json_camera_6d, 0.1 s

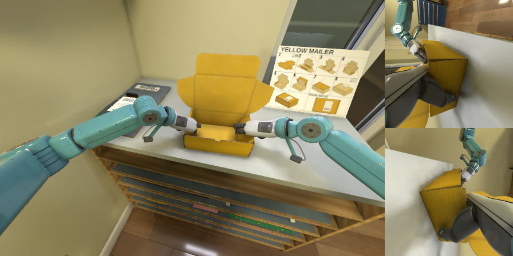R 207 19 572, -4 13 99, -97 -23 -1, 35, tips 15 24 124, 21 73 125, 4 73 125. L -14 -1 604, 9 8 99, -98 -17 11, 4, tips 15 -39 124, 22 -58 125, 4 -59 124. Base. Head 14 43. Camera 1315, 0 -73 -68
{"right": {"position": [0.207, 0.019, 0.572], "rotation": [-0.226, 0.964, -0.141, -0.973, -0.230, -0.011], "gripper": 0.035, "thumb": [0.015, 0.024, 0.124], "index": [0.021, 0.073, 0.125], "middle": [0.004, 0.073, 0.125]}, "left": {"position": [-0.014, -0.001, 0.604], "rotation": [-0.176, 0.982, -0.066, -0.980, -0.169, 0.106], "gripper": 0.004, "thumb": [0.015, -0.039, 0.124], "index": [0.022, -0.058, 0.125], "middle": [0.004, -0.059, 0.124]}, "base": [0.000, 0.000, 0.000], "head": [0.251, 0.748]}

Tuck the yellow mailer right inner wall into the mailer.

{"right": {"position": [0.212, 0.030, 0.583], "rotation": [-0.193, 0.972, -0.131, -0.979, -0.201, -0.046], "gripper": 0.026, "thumb": [0.015, 0.030, 0.123], "index": [0.021, 0.067, 0.124], "middle": [0.004, 0.070, 0.124]}, "left": {"position": [-0.015, 0.012, 0.618], "rotation": [-0.188, 0.981, -0.044, -0.978, -0.183, 0.106], "gripper": 0.000, "thumb": [0.022, -0.062, 0.115], "index": [0.021, -0.047, 0.120], "middle": [0.005, -0.058, 0.124]}, "base": [0.000, 0.000, 0.000], "head": [0.252, 0.748]}
